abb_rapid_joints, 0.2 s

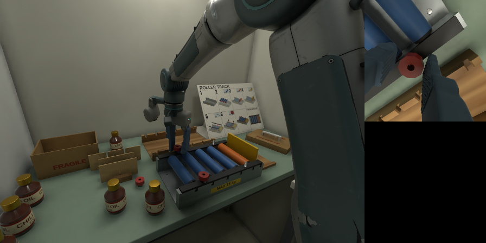R joints 3 19 100 0 61 55, 547 -25 73, 1 0 -100, 84 54 1, 38. Torso joints 22. Base. Camera 60 212 377, 82 -46 -34, -48 -88 3
MoveAbsJ [2.7,18.6,100.3,-0.2,60.5,54.7], vmax, fine, tool0;
g_MoveTo 38.0;
Set_torso [22.2];
Set_base [0.0,0.0,0.0];

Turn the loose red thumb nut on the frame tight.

MoveAbsJ [2.1,18.0,101.1,0.0,60.6,26.2], vmax, fine, tool0;
Set_base [-0.1,0.0,0.0];
